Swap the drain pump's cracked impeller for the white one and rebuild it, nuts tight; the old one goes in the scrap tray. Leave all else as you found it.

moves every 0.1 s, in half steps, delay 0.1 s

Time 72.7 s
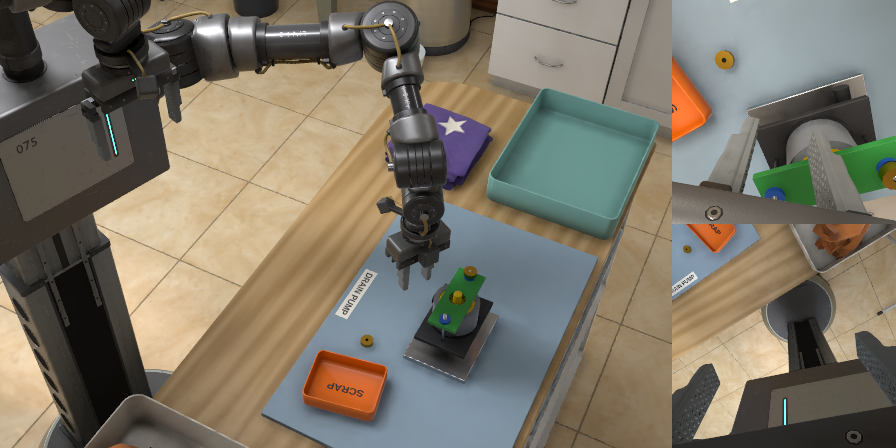C546 R428705490500600500427500431110e362639465 L536817519500600499591501542040e520717569

L600474532501604498500e499492490
L588478527501594498500e501512489
L567494521500576500500e503530489
L549514516500562500500e503532489
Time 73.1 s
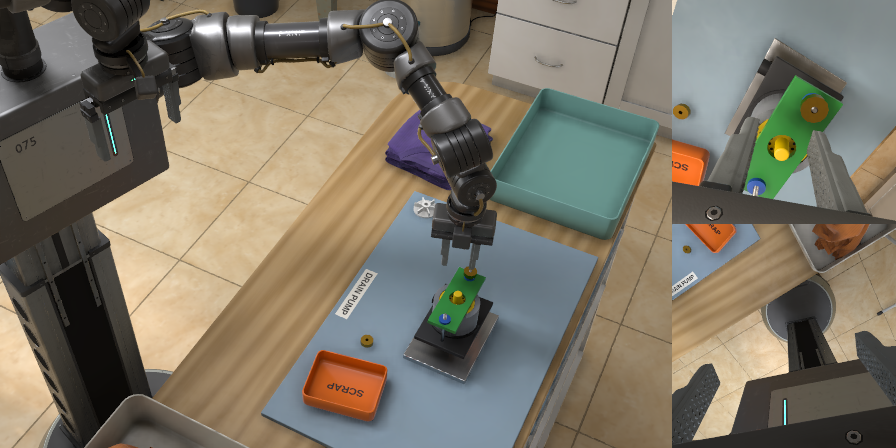C546 R427705489500600500427500431110e363638465 L556812525500600500596500474040e520715568

L526538509500548500500e505534488
L509550503501538497500
L502546499499524498500
L498534501500510500460
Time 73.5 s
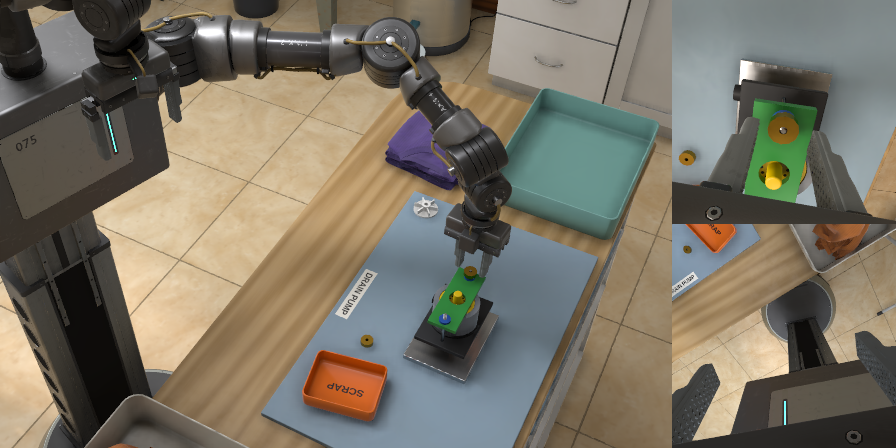C546 R427705490500600500427500431110e363638465 L561820527500600500583500444040e521722565

L500516500500502500500
L500506500
hold
L498500499
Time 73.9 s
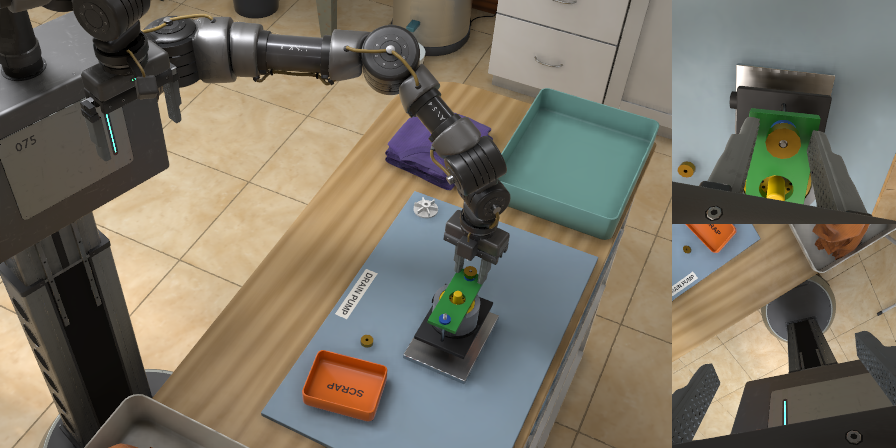C546 R427705489500600500427500431110e363638465 L561824527500600500582500442040e521725564

hold
hold
hold
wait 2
L499498498500454500500
